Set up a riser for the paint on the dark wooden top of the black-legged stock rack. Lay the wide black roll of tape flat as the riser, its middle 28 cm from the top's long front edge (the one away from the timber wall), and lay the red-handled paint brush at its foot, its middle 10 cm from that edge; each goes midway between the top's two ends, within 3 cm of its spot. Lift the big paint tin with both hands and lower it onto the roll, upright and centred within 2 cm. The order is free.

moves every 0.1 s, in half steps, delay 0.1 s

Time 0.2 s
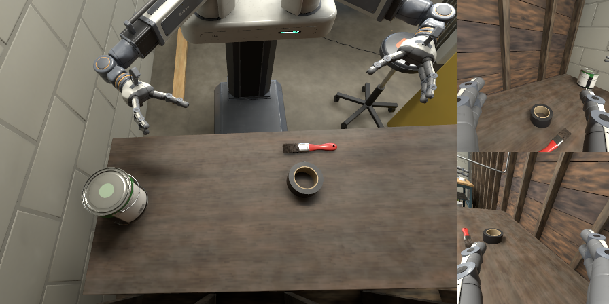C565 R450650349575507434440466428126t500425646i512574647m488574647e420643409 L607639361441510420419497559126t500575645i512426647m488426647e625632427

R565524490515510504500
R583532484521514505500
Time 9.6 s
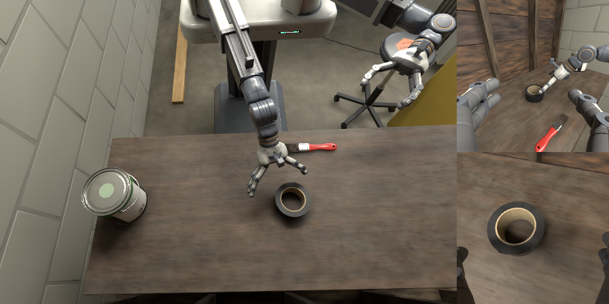C565 R530696312522576439406500466126t500407633i512593634m488593634e511647373 L601648360431520430429505571093t500558646i512448647m488448647e626635421

R399472529 L477534495504516483500t500492500i500511500m500511500
R397474529 L475534495502518486500t500492500i500511500m500511500
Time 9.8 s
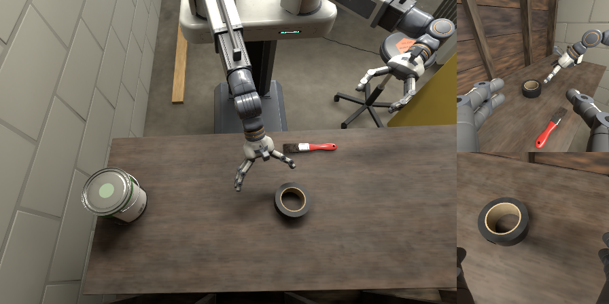C565 R519692316522576439406500466126t500405632i512594634m488593634e503644377 L599652359429525434434509575083t500554646i512454647m488454647e626635418

R397476529 L475534497502518486500t500491500i500505500m500505500
R397476529 L475534497502518484500t500491500i500505500m500505500
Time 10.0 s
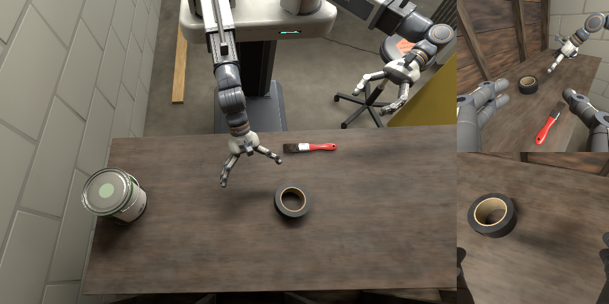C565 R508690319522576439406500466126t500405632i512594634m488594634e494642380 L596656358426529439440511579072t500549646i512461647m488461647e625637415

R397478529 L477534495504518483500t500491500
R399476527 L477534495504518485500t500497500i500501500m500501500
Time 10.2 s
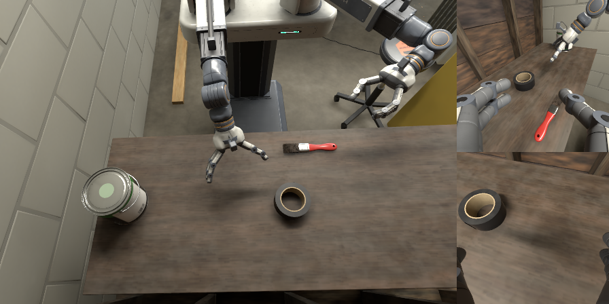C565 R497688322522576439406500466126t500405632i512594634m488594634e485640383 L593660358424534445446514583064t500544646i512462647m488462647e624637412

R399476527 L475534495502516486500t500495499i500507499m500507499
R397476529 L475534497502516484500t500497500i500501500m500501500
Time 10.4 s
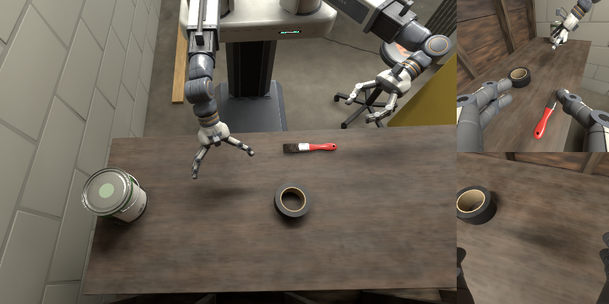C565 R486685324522576439406500466126t500405632i512594634m488594634e477638386 L591665357422539450452515586061t500541646i512463647m488463647e624638408

R397476529500500498500 L475534497502518484500t500493499i500505499m500505499
R397476529 L475534495502518484500t500498500i500498500m500498500
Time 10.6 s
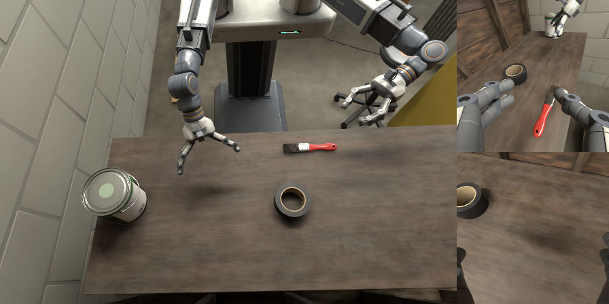C565 R475683327522576439406500466126t500405632i512594634m488594634e468636389 L588669357422544455459518589055t500538646i512466647m488466647e622639406

R397478529496500497500 L475534495502518484500
R399478529489498493500 L475534495504518485500
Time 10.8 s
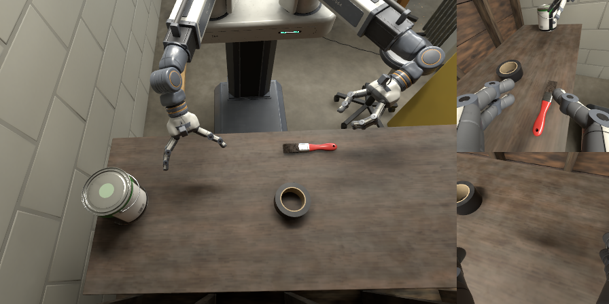C565 R464681330523576439406500466126t500405632i512594634m488594633e459634392 L586673356422549461466519592053t500536645i512466646m488466646e620640402

R399478529483496490500 L477534495504516485500t500501500
R397478529478496489500 L475534495502516484500
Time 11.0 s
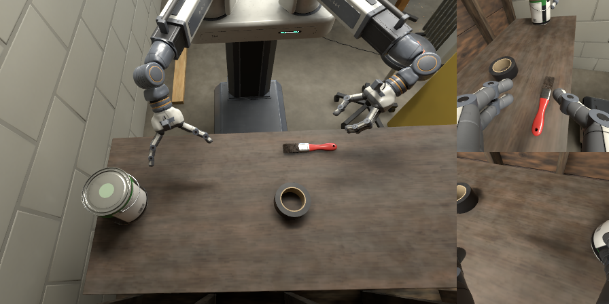C565 R454679333526572435406502465126t500405632i512594634m488594633e450634395 L583677356422553467473519594055t500536646i512465646m488465646e618641398

R395478529476496487500 L475534495502518484500
R397480529476496487500 L475534495502518484500
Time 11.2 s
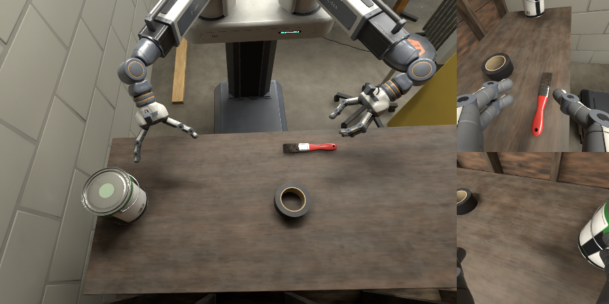C565 R442676336530565430407503463126t500405632i512594634m488594633e439635400 L580681355424558472480520596055t500537646i512465646m488465646e616642395

R397482527474496487500 L477534495502518486500
R394486523474496485500 L477534497502516486500
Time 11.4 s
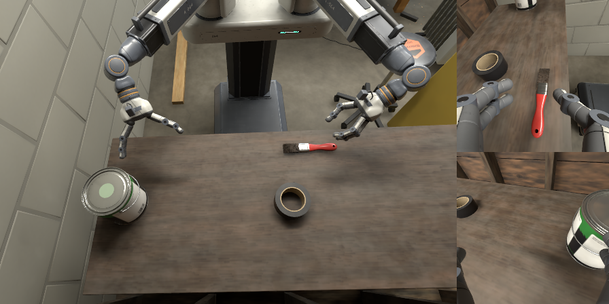C565 R432674339534557425408504461126t500405632i512594634m488594633e428637404 L578685355425563477487520597055t500537646i512465646m488465646e613643392

R393494515476496485500 L475534497502516484500
R394506505476496487500 L475534495502518484500
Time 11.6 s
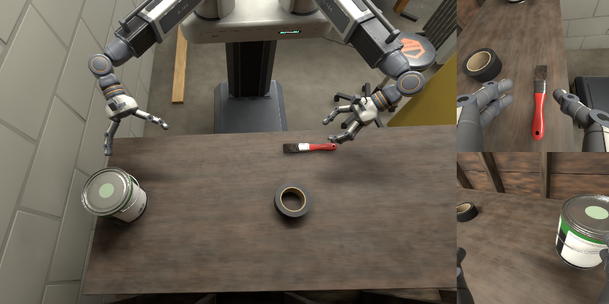C565 R420673341538548421409505459126t500405632i512594634m488594633e417640407 L576689355428567482494520598055t500537646i512465646m488465646e611644388

R395518495476496487500 L475536495504518483500
R401532482476496485500 L475536495504516483500
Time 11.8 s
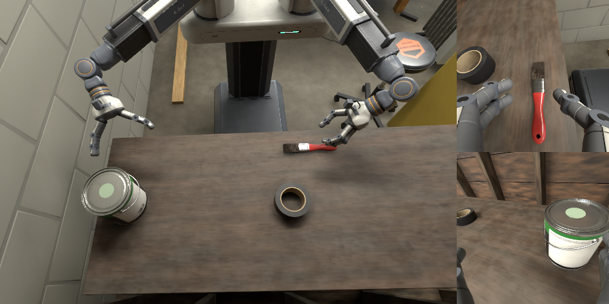C565 R409674341542539418410506457126t500405632i512594634m488594633e405645408 L573693354431571488502519598055t500537646i512465646m488465646e607645385

R410544473476496485500 L475534497502516486500
R425550467476496487500 L477532497501516488500
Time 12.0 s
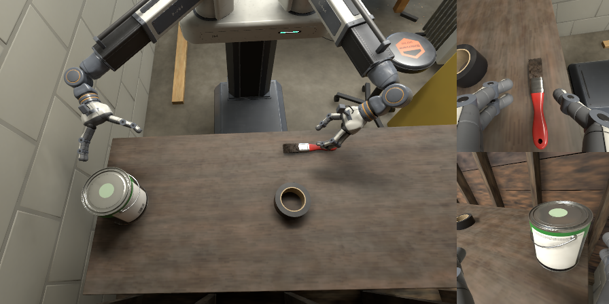C565 R399678338545529416411508455126t500405632i512594634m488594633e393653407 L570697354435575493509517598055t500537646i512465646m488465646e603647382

R443548465481498490500 L480532498501514490500
R466540468485498492500 L484528500501508492500
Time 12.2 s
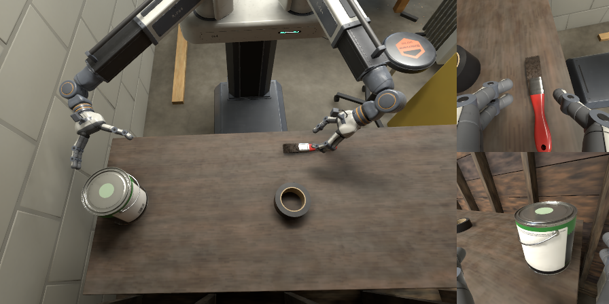C565 R391683335548520414412508453126t500405632i512594634m488594633e383662403 L568701353437578497516517597055t500537646i512465646m488465646e600648379

R485532474489498493500 L488522499501504494500
R496518484494500497500 L494510501
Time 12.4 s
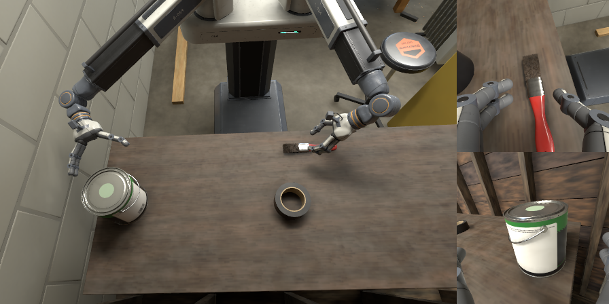C565 R388688331549514414413508452126t500405632i512594634m488594633e378670400 L566704353439580499519516597055t500537646i512465646m488465646e597650378

R501504494
hold
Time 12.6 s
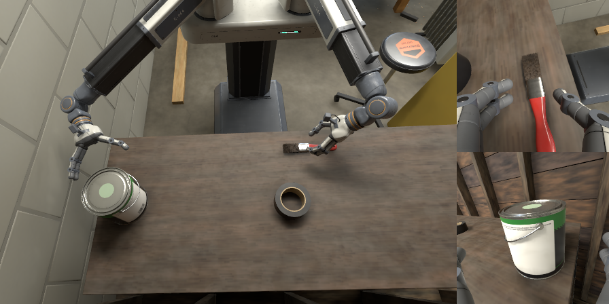C565 R387689330549512414413508452126t500405632i512594634m488594633e377674398 L565705353440580499519515597055t500537646i512465646m488465646e596651377

R502498502500500500500
hold
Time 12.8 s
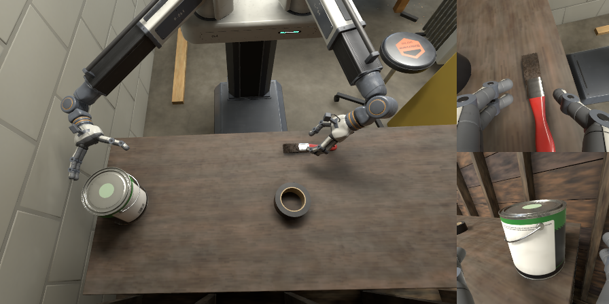C565 R388689330549512414413508452126t500405632i512594634m488594633e377674398 L566705353440580499519515597055t500537646i512465646m488465646e596651377

hold
R502496502 L500496502
hold
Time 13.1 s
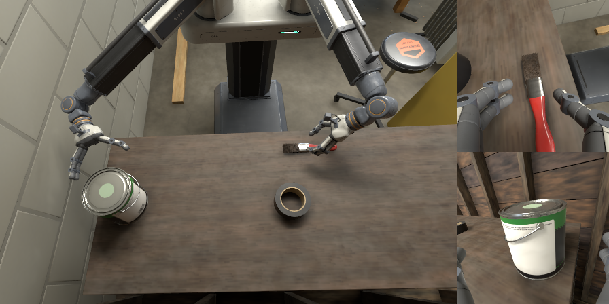C565 R388689330549512414413508452126t500405632i512594634m488594633e377674398 L566705353440580499519515597055t500537646i512465646m488465646e596651377

L500496502
hold
hold
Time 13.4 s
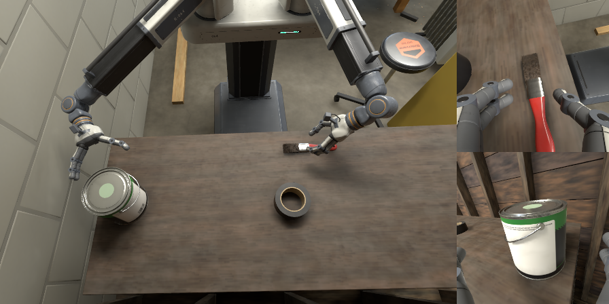C565 R388689330549512414413508452126t500405632i512594634m488594633e377674398 L566705353440580499519515597055t500537646i512465646m488465646e596651377

hold
L496516502t500497500i500502500m500502500
L490532503t500488498i500509499m500509499
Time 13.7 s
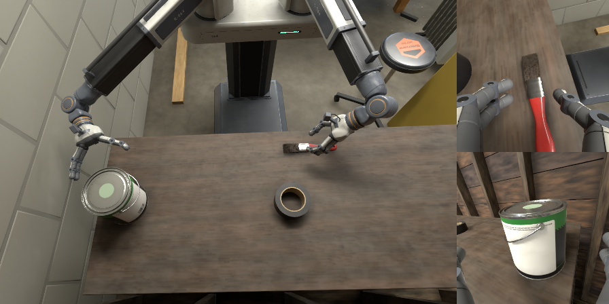C565 R388689330549512414413508452126t500405632i512594634m488594633e377674398 L565705353440580499519515597055t500537646i512465646m488465646e596651377

L486538504t500497500i500502500m500502500
L488536503t500487497i500510498m500510498
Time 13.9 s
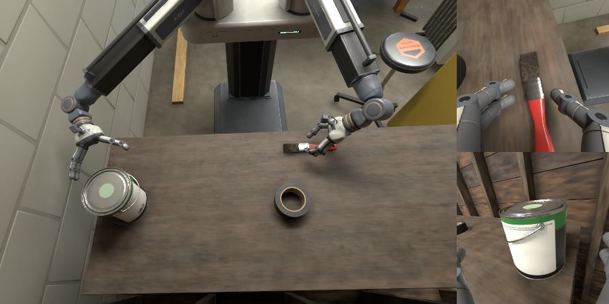C565 R388689330549512414413508452126t500405632i512594634m488594633e377674398 L564709354440580499519515597044t500530645i512469646m488469646e595654377

L491530505t500503501i500499501m500499501
L492520503i500498501m500498501
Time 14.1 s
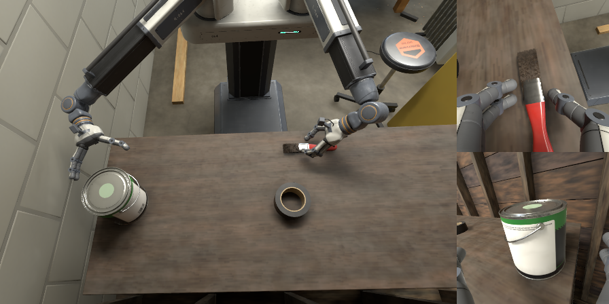C565 R388689330549512414413508452126t500405632i512594634m488594633e377674398 L563713354440580499519515597037t500526644i512472646m488472646e594657378

L496510502
hold
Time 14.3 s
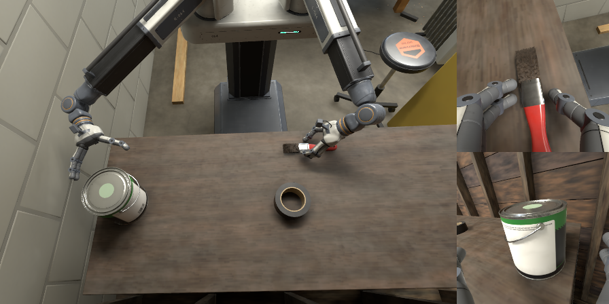C565 R388689330549512414413508452126t500405632i512594634m488594633e377674398 L562715354440580499519515597043t500530645i512470647m488470647e593659378

hold
Lt500496500i500505500m500505500
L500500502t500488500i500512500m500512500
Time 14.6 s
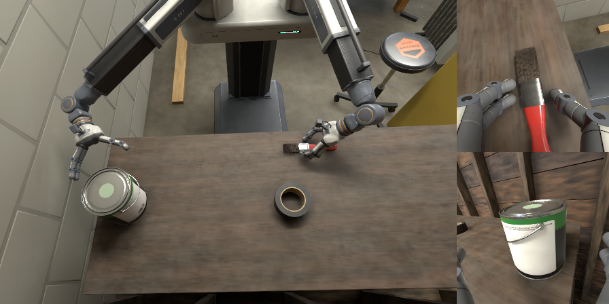C565 R388689330549512414413508452126t500405632i512594634m488594633e377674398 L562715354440580499519515597046t500531645i512469647m488469647e593660378

Li500512500m500512500
Lt500493498i500506498m500506498
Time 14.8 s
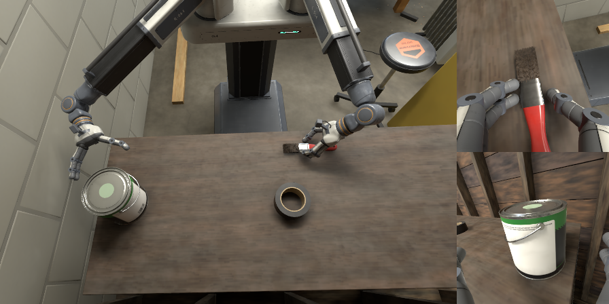C565 R388689330549512414413508452126t500405632i512594634m488594633e377674398 L562716354440580499519515597032t500525646i512476647m488476647e593660378

Lt500485494i500512496m500513496
Lt500476489i500517493m500520492
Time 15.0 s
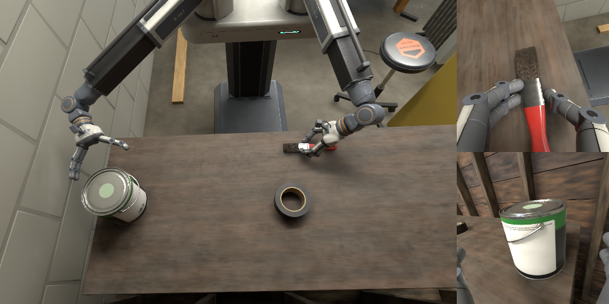C565 R388689330549512414413508452126t500405632i512594634m488594633e377674398 L562716354440580499519515597027t500523645i512479646m488477647e593660378

Lt500481492i500514495m500517494
Lt500480492i500516495m500519494
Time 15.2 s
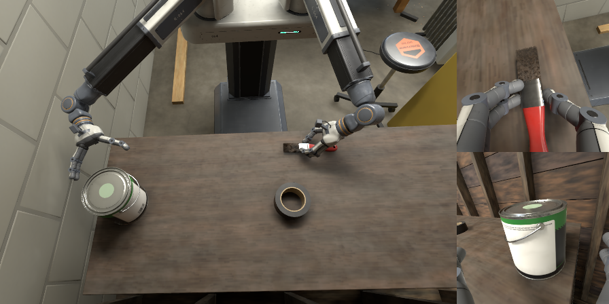C565 R388689330549512414413508452126t500405632i512594634m488594633e377674398 L562716354440580499519515597025t500520644i512480646m488477646e593660378

L502500502t500480492m500519493
Lt500479492m500520493
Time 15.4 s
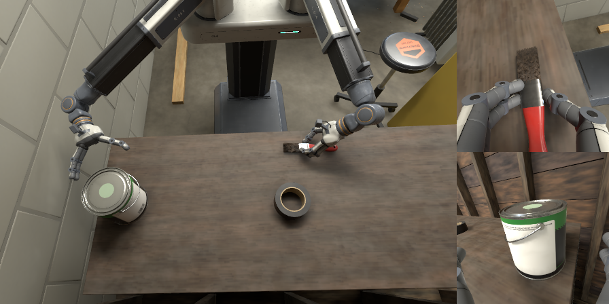C565 R388689330549512414413508452126t500405632i512594634m488594633e377674398 L562715354440580499519515597025t500520644i512480646m488477647e593660378

L500498500t500476489i500520493m500523491
L500482500t500475488i500521492m500524490
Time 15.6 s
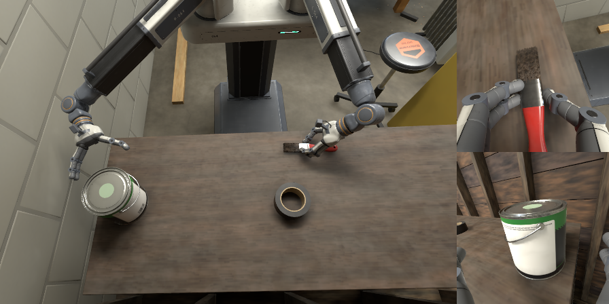C565 R388689330549512414413508452126t500405632i512594634m488594633e377674398 L562715354440580499519516597025t500520644i512480646m488477647e593660378

L496462500i500520492
L477448497t500477489i500506498m500528489
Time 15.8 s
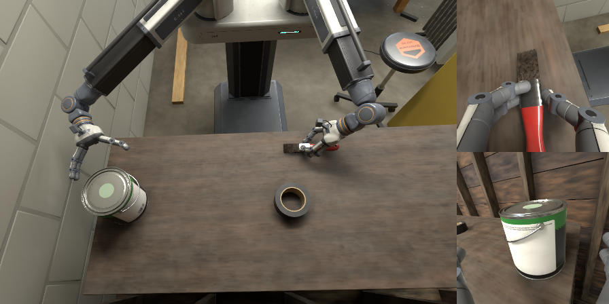C565 R388689330549512414413508452126t500405632i512594634m488594633e377674398 L562713354440580499519515597017t500518644i512493641m488475647e593659378

L457446491t500480491i500493504m500526491
L436460484t500482492i500489506m500523492
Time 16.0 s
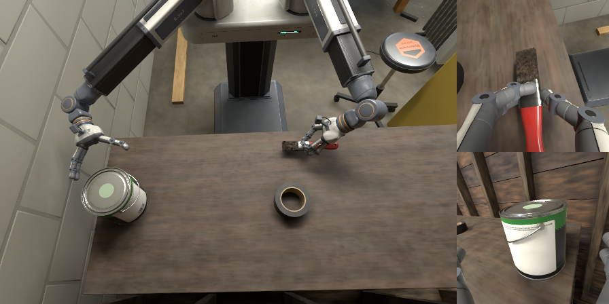C565 R388689330549512414413508452126t500405632i512594634m488594633e377674398 L559708353440580499519515597015t500517643i512497640m488475647e591655378

L421480482t500484493i500488506m500523492
L423504483t500486495m500522493
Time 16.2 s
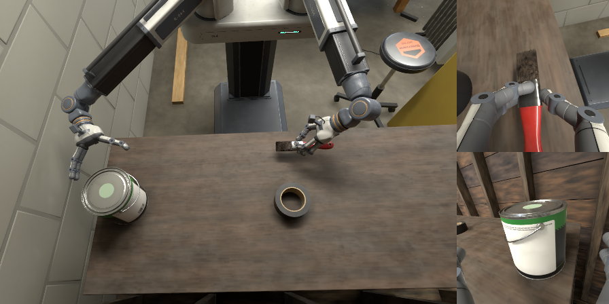C565 R388689330549512414413508452126t500405632i512594634m488594633e377674398 L551704351440580499519515597016t500517643i512492642m488474647e586651376

L436522486t500487495i500495503m500521493
L459534491t500487495m500523492
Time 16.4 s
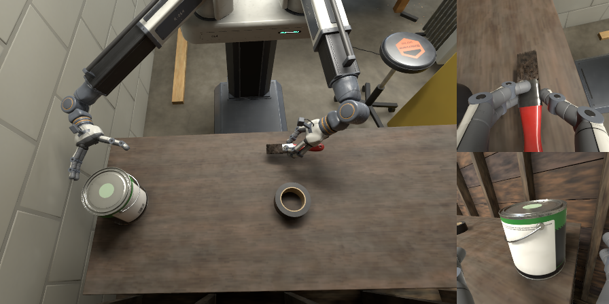C565 R388689330549512414413508452126t500405632i512594634m488594633e377674398 L543706350440580499519515597019t500517644i512489644m488474647e579651375

L479540497t500488495i500498501m500522492
L494534499i500497501m500520493
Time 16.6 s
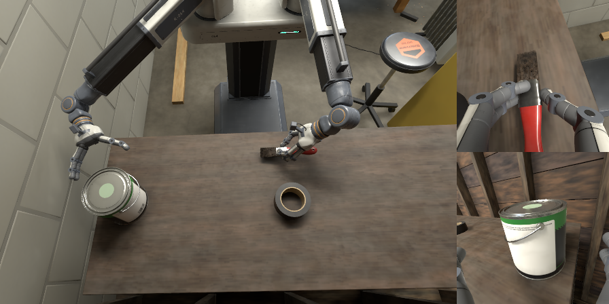C565 R388689330549512414413508452126t500405632i512594634m488594633e377674398 L540709349440580499519515597019t500517644i512488644m488474647e575654373

L498524500t500489496i500496502
L500510502t500490496
